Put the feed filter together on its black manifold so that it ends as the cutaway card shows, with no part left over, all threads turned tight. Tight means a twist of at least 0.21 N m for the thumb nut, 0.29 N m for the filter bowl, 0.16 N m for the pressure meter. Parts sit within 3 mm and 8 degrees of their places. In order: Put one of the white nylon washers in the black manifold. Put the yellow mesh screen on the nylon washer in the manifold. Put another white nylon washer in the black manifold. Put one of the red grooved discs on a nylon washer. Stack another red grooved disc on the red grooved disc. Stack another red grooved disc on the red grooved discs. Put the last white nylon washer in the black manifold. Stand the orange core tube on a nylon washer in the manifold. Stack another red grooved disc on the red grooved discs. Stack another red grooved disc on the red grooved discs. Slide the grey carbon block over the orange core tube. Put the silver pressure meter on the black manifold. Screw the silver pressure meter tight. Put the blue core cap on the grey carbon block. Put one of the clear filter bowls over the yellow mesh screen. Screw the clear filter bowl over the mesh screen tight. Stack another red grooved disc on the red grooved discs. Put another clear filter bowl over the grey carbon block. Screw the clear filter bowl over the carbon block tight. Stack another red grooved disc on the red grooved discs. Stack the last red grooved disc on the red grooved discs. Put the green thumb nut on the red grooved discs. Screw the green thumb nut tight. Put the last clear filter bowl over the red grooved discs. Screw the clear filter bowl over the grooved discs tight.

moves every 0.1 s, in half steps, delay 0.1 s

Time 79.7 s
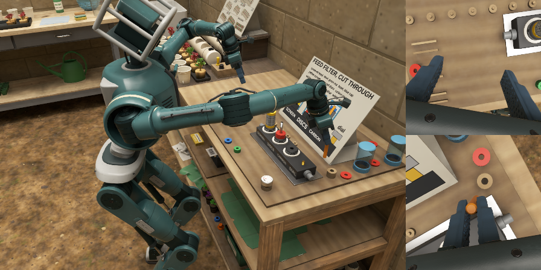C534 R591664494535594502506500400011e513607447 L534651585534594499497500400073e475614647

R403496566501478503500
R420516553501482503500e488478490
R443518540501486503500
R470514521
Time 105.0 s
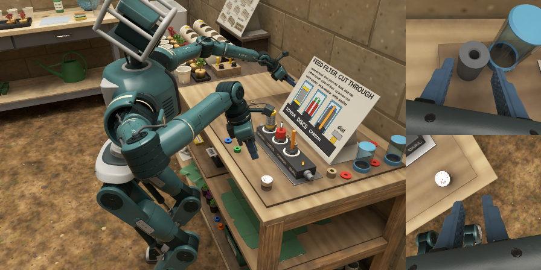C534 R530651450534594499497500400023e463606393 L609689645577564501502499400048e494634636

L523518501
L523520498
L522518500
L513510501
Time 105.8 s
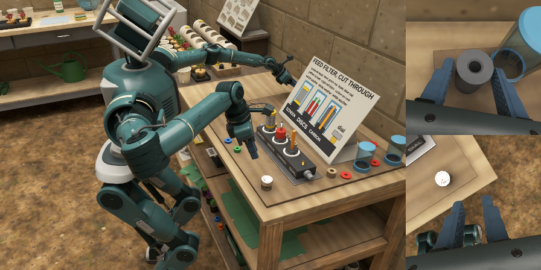C534 R530651450534594499497500400023e463606393 L614693645577564502503499400048e500639630

L500500500500500500484
hold
hold
hold
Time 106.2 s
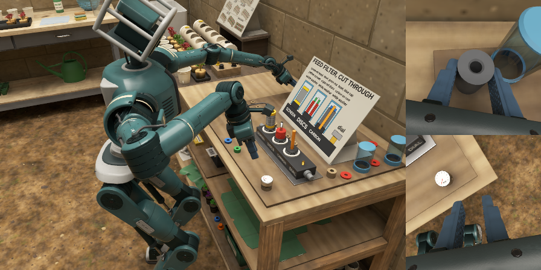C534 R530651450534594499497500400023e463606393 L614693645577564502503499400039e500639630

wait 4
L499500502
hold
hold
hold
L490478501
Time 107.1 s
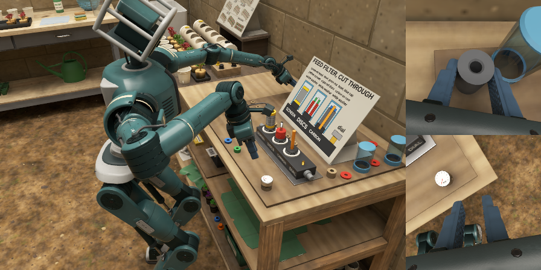C534 R530651450534594499497500400023e463606393 L614693646577564502503499400038e500639630

L477454499
L448430500
L423426493
L410420478
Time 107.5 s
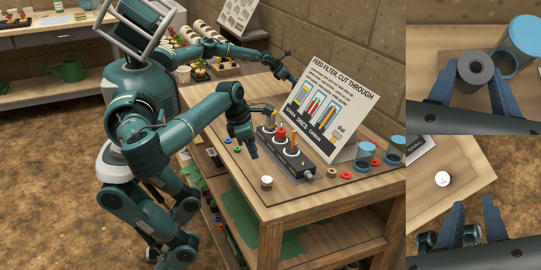C534 R530651450534594499497500400023e463606393 L606683646577564502503500400038e488628641

L415422455
L435428427500498500500e438472529
L457440404500494500500e472476510
L474448386500492500500e506476494
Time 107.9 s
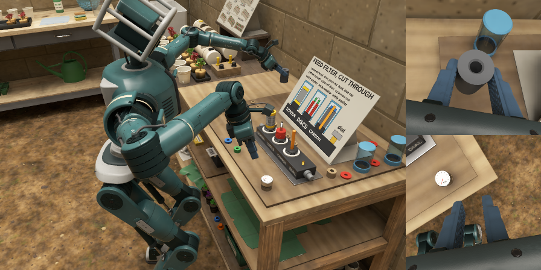C534 R530651450534594499497500400023e463606393 L590667634577564503504500400038e475622648

L483454379500492500500e527476484
L487456375500494500500e540470476
L487458375500494500500
L487460375500494500500
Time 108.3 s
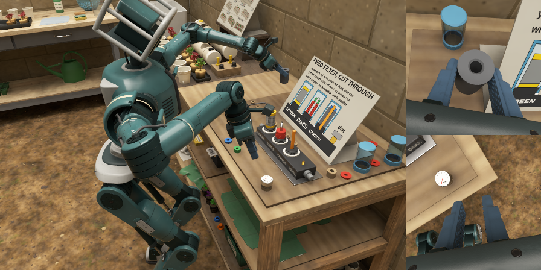C534 R530651450534594499497500400023e463606393 L586658609576564507510500400038e482616644

L486464377500494500500
L486470377500494500500e562464445
L486476374500494500500e565458432
L487480373500494500500e567462422
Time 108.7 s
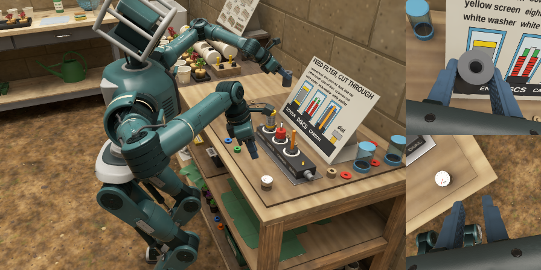C534 R530651450534594499497500400023e463606393 L583650580576564511515500401038e494609632

L486488374500492500500e565468414
L484496373500492500500e563472402
L484500373500494500500e557480396
L484506373500494500500e553488392
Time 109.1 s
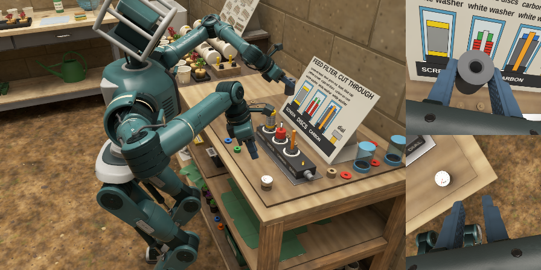C534 R530651450534594499497500400023e463606393 L580649556575564515520500402038e507603612

L485510372500494500500e547494383
L486510370500494500500e539498377
L485512372500494500500e528504375
L486510377498494499500
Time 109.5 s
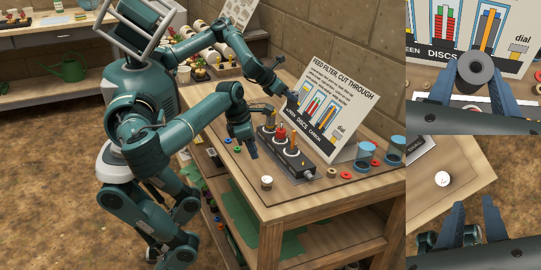C534 R530651450534594499497500400023e463606393 L576651526574564520525501403038e516602587

L486510389498496499500
L488508411500498500500
L492504438501498498500
L497502467
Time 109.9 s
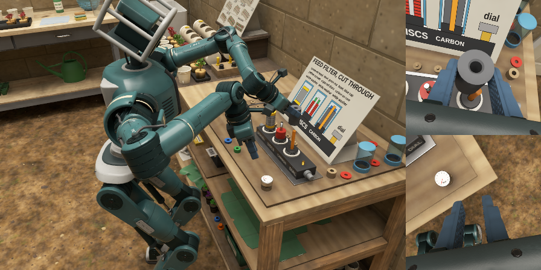C534 R530651450534594499497500400023e463606393 L574653507573564522528501404038e517605568

hold
L500500500
hold
hold
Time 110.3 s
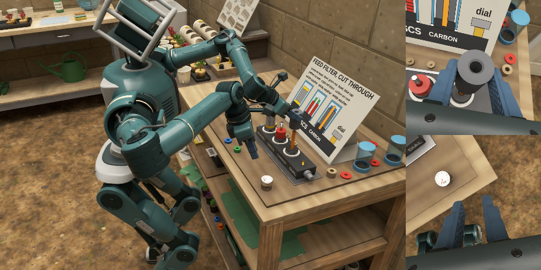C534 R530651450534594499497500400023e463606393 L573653506574564522528500404038e517605566

L501506503499500502500
L502514504
L502520504499498502500
L502520501
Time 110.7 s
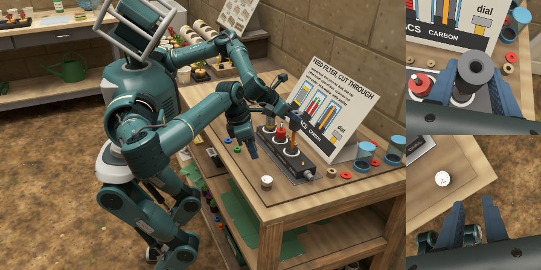C534 R530651450534594499497500400023e463606393 L574656506573565522528500404038e517607566

L500522500499500502500
L500526500
L500536500
L498548499
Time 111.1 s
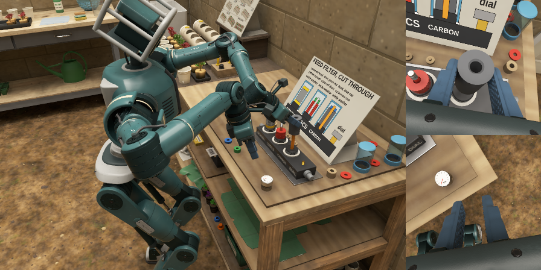C534 R530651450534594499497500400023e463606393 L574661506572566521529500404038e518610566

L498554499
L500554500
L500548500
L500540500
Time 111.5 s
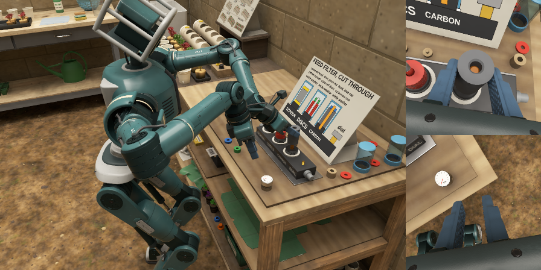C534 R530651450534594499497500400023e463606393 L574673506572566521529500404038e519616565

L498530499
L500522500
L499512502
hold
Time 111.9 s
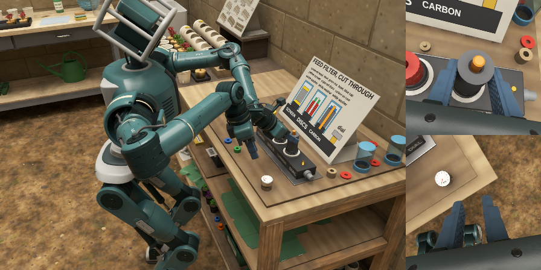C534 R530651450534594499497500400023e463606393 L574677506573565521529500404038e519618564

hold
hold
L500500500500500500500
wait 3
L500500500500500500513
hold
hold
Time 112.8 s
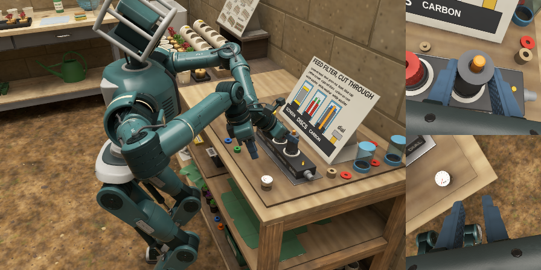C534 R530651450534594499497500400023e463606393 L574677506573565521528499404043e519618565

hold
hold
hold
R500500500500500500534 L500478500
L500452500
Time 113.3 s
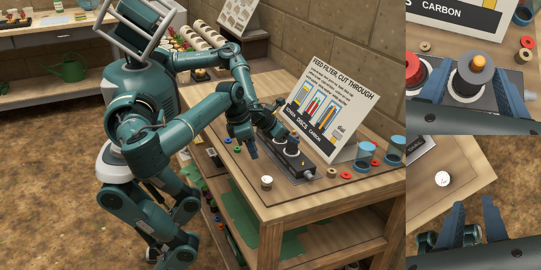C534 R530651450534594499497500400023e463606393 L574677506573565521528500404051e519617565

L501420503
R501502503 L497402508499500502500
R507518512500496504500 L487396527500502504500
R514536523498492511500 L475408553499504509500
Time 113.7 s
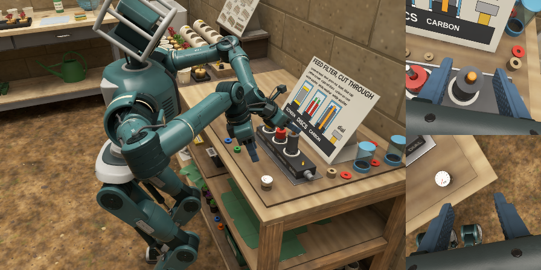C534 R530651450534594499497500400057e464606393 L573659507573566521528499404051e518607570

R522556536498490518500 L462440580499508516500
R528570544499488521500 L453474598499512521500
R533584552498484525500 L447496608498514522500e475488631
R535586556498482525500 L446506610498512522500e466496630
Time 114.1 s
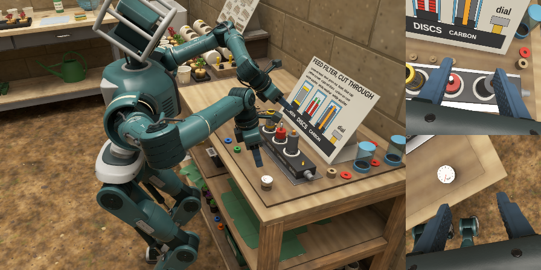C534 R535664458521598500505499400057e479603401 L565648524566573515521501402051e514601593

R535584553498484525500 L443508611498512522500
R530574546498486522500 L444510609498512522500
R522556536499488516500 L444508609498512522500
R515538524501492510500 L446508610498512522500
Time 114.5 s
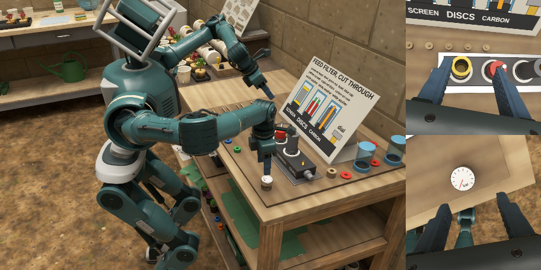C534 R542681469503600500517499401057e495607413 L553649547556583508512501401051e504604620

R509520513500496504500 L443508611499512523500
L444508609500512522500
L446508606499510521500e409532582
Re497492501 L450506596497510519500e412530567
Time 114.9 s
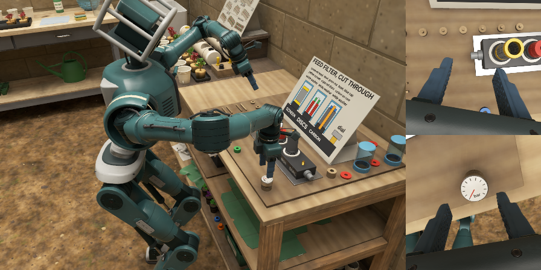C534 R544684471500600500520500402057e498608416 L540651573542591501502501400051e486611640

L460506574499508516500
R500500500 L473504554500506512500
L487504527
L495502511501500503500
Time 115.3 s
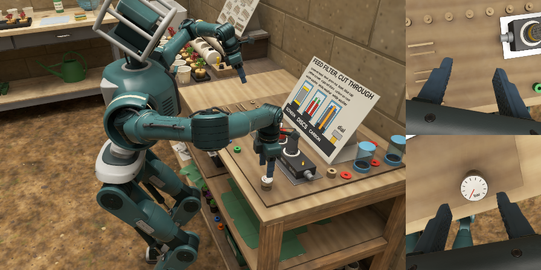C534 R544684471500600500520500402057e498607416 L534651584535594498497499400051e475616647

hold
hold
R504518498
R508534498502500501500
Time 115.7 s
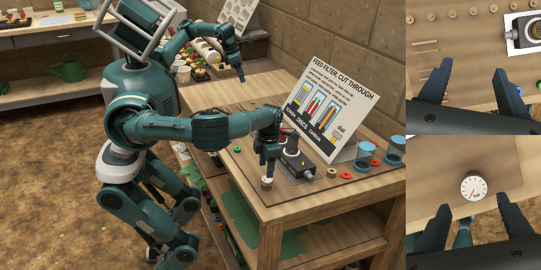C534 R544685471500600500520500402057e498608416 L534651585534594499497500400051e475616647

R508538498
R504530500
R500528500
R498530499
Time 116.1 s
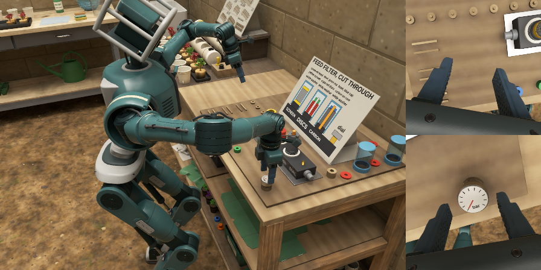C534 R545692471500600500520501402057e500612417 L534651585534594499497500400051e475616647

R500530500
R500526500
R500516500
hold
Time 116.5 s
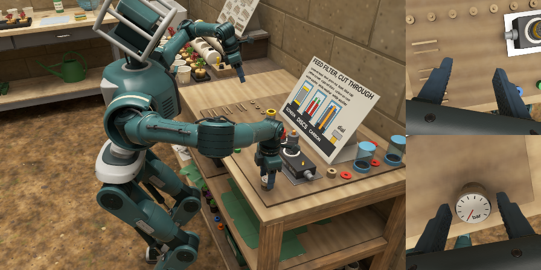C534 R545698470500600500520500402057e501614417 L534651585534594499497500400051e475616647

hold
hold
R500500500500500500477
hold
hold
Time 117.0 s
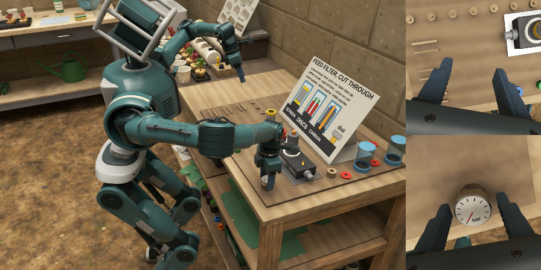C534 R545698471500600500520500402043e501614417 L534651585534594499497500400051e475616647

hold
hold
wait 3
R502476501
R511452505500498500500
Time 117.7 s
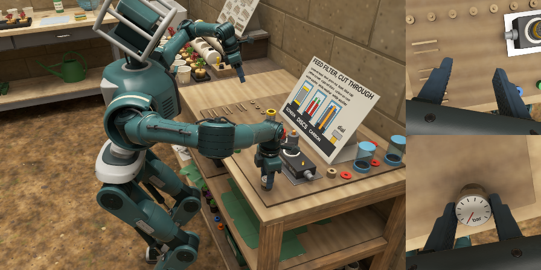C534 R545698470500600500520500402041e501614417 L534651585534594499497500400051e475616647

R543440518500484500500
R577442535500468500500
R597444546498458499500
R600446548498454499500
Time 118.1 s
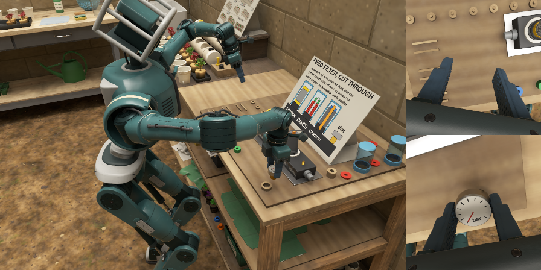C534 R556685476499600500535501406041e506612426 L534651585534594499497500400051e475616647

R600452548498450499500
R593464543499450497500
R571490534499466497500
R545512519
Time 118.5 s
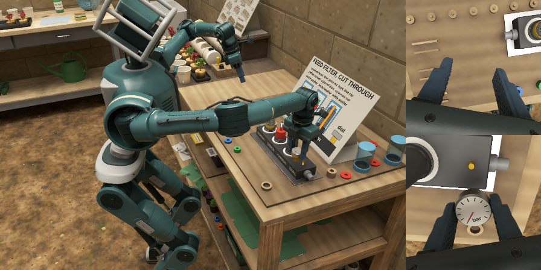C534 R576676485499600500564501424041e514615445 L534652585534594499497500400051e475616647

R523514508
R509506501
hold
hold
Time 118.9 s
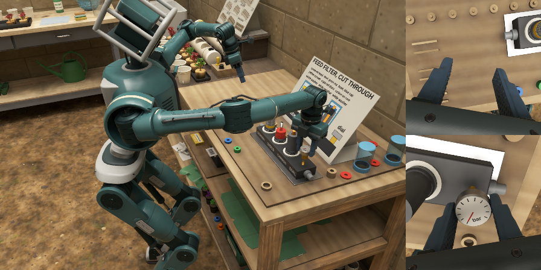C534 R580678487500600500566500425041e515617449 L534651585534594499497500400051e475616647

R498502499
R500506500499500502500
R499510502
R498512503497500501500
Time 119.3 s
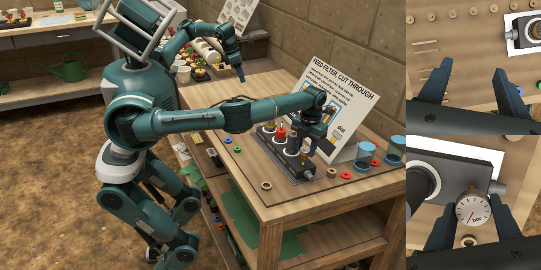C534 R580679487499600499566500425041e516618449 L534651585534594499497500400051e475616647

R499510502
R500510500
R500510500
R500510500
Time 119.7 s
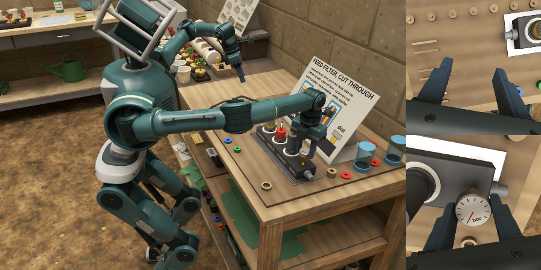C534 R580682488500600498566499425041e516619450 L534651585534594499497500400051e475616647

R500510500
R500510500
R500510500
R500510500
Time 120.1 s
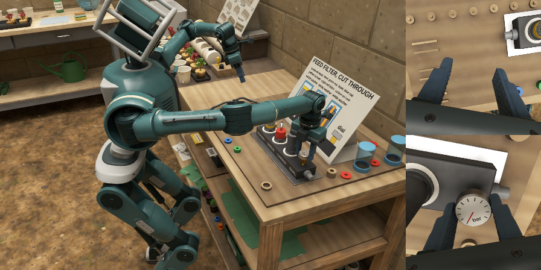C534 R580683488500600498566499425041e516620450 L534651585534594499497500400051e475616647

R498508499
R500502500498500499504
hold
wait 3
R500504500500548500500e501494506
